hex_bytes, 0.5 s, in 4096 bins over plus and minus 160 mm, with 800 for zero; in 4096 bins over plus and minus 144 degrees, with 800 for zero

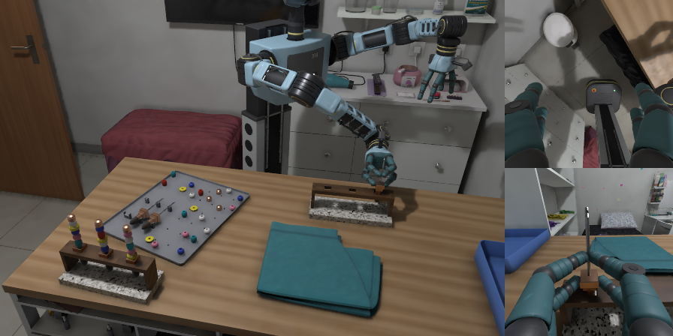R 380 672 1044, -18 13 -97, -98 1 19, 0, tips 19 -8 130, 19 7 131, -19 18 130, -19 -18 130. L 624 518 1343, 0 100 0, -78 0 -62, 112, tips 19 66 131, 19 -66 131, -19 -66 131, -19 66 131. Base. Camera 1657, 0 52 86, 100 0 0

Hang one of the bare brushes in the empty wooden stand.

78380F80D800800800FF8800800800800800800800800800800800800800800800800800800000800800800800800800800800800800800800800800800
